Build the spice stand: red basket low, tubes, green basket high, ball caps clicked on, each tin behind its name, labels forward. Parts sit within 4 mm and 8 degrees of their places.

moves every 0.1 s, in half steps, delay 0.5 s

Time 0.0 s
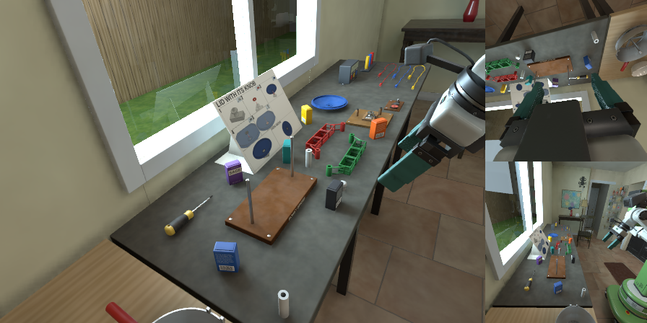C533 R550568343465588533439505421094e600564263

hold
B501498500
B505492500
B511483500
B516474500
B520467500
B524461500
B528455500
B531450500
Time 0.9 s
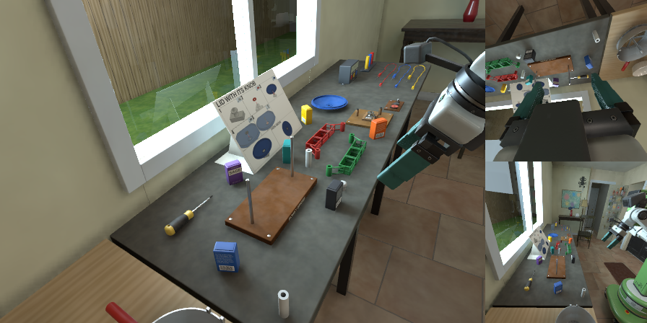C533 R550568347465588533439505421094e601564267

B533446500
B534444500
B535443500
B535443500
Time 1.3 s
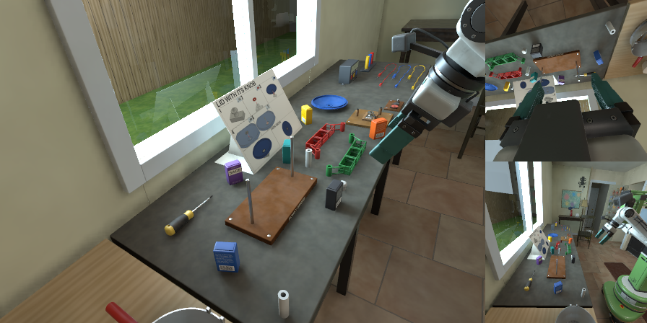C533 R554568367465588533439505421094e604564287

B534445500
B532448500
B530451500
B527456500
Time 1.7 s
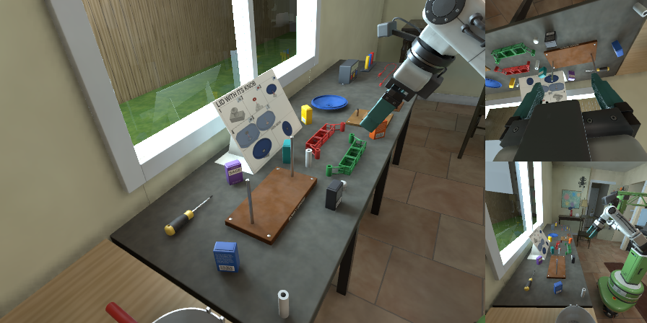C533 R560568395465588533439505421094e610564315

B523463500
B518471500
B513478500
B508486500
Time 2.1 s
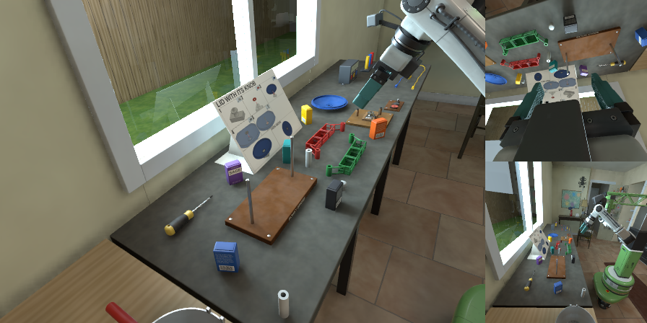C533 R565568422465588533439505421094e615564342

hold
hold
hold
hold
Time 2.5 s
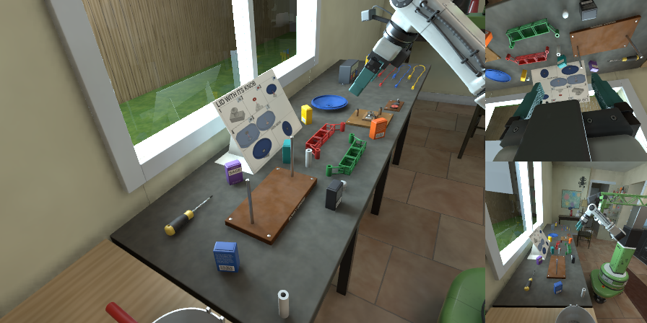C533 R568568438465588533439505421094e618564357

E500501
E502507
E504514
E505515
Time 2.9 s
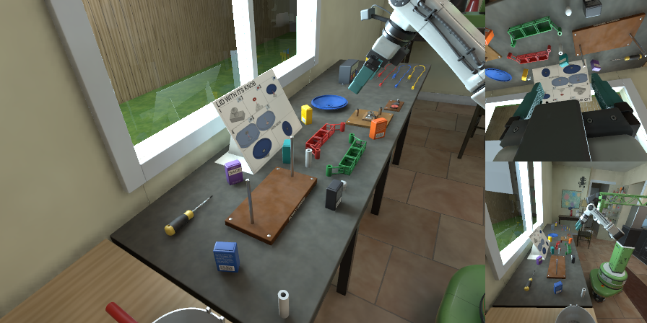C533 R568568439465588533439505421094e618564359

hold
hold
hold
hold
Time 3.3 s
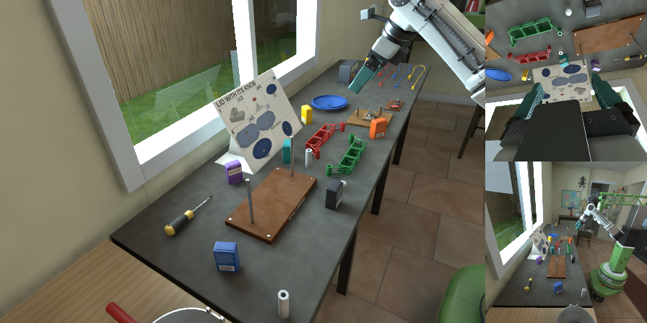C533 R568568439465588533439505421094e618564359

hold
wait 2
R497508508499500498500
R493518519496500495500
R490536538492500491500e465468512
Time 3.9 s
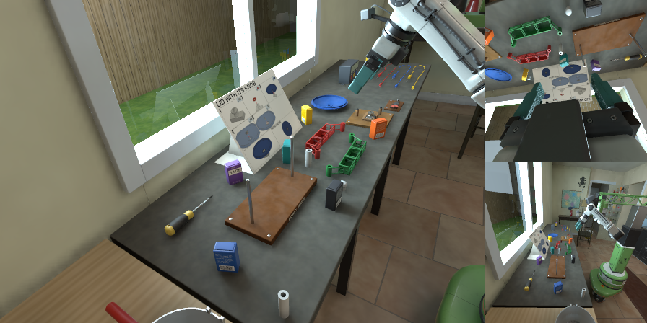C533 R568568439465588533439505421094e618564359

R489550554490500488500e449458520
R488562569487500485500e424472544
R488572579484500482500e409490563
R492574583483500480500
R495574586484500482500
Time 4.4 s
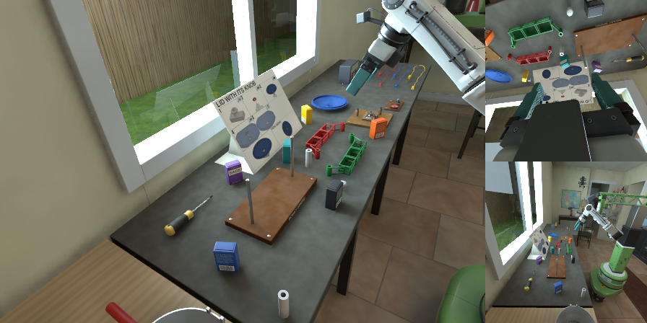C533 R567572443468590530439505421094e614562361

R497574585484502482500
R495576583484502482500
R495574583484500482500
R495574583484500482500
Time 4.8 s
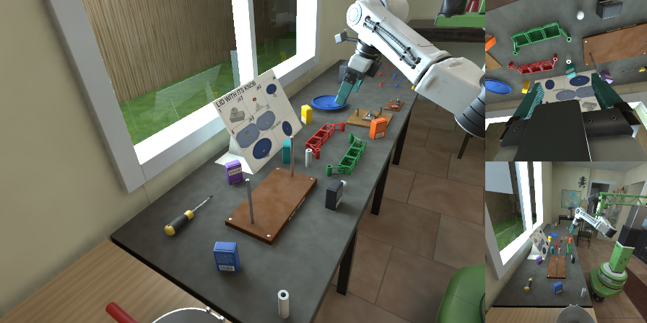C533 R565587460480596520439504421094e596558373

R495574583483500480500
R495574583483500480500
R495572583484500482500
R497574582484500482500e477518612
